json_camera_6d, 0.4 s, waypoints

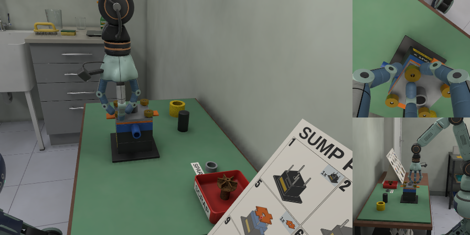R -145 -17 659, -6 89 45, -27 -45 85, 30, tips 0 -23 147, 20 12 146, -20 11 147. Base. Camera 435, 6 -89 -45
{"arm": {"position": [-0.145, -0.017, 0.659], "rotation": [-0.960, 0.072, -0.272, -0.275, -0.450, 0.850], "gripper": 0.030, "thumb": [0.000, -0.023, 0.147], "index": [0.020, 0.012, 0.146], "middle": [-0.020, 0.011, 0.147]}, "base": [0.000, 0.000, 0.000]}

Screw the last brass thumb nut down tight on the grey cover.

{"arm": {"position": [-0.145, -0.014, 0.660], "rotation": [-0.361, 0.399, -0.843, -0.931, -0.210, 0.299], "gripper": 0.020, "thumb": [0.000, -0.016, 0.147], "index": [0.016, 0.009, 0.147], "middle": [-0.016, 0.009, 0.147]}, "base": [0.000, 0.000, 0.000]}
